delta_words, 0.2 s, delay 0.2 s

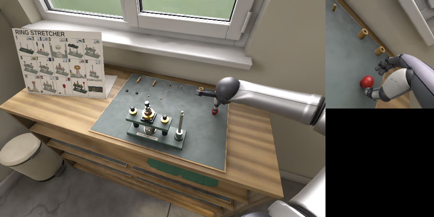R 228 476 433, 0 100 0, 47 0 88, 40, tips 13 13 105, 20 66 105, 6 65 105, -8 34 55. Base. Head -12 49. Camera 1338, 0 75 66, 100 0 0

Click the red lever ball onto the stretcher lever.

R right 2 down 21 near 1 close 12t500507500i500493500m500493500r500500500 B500500500
